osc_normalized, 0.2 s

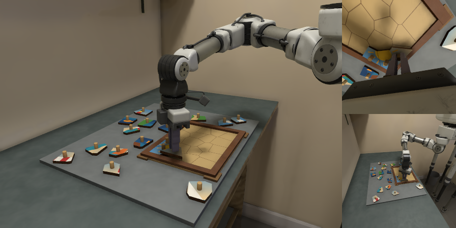R 608 102 57, 0 0 -100, -78 63 0, 10. Base. Camera 294 650 390, 48 -81 -35, -86 -50 -1

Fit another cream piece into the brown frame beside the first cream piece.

[0.000, -0.001, -0.029, 0.000, 0.000, 0.000, 1.00, 0.000, 0.000, 0.000]
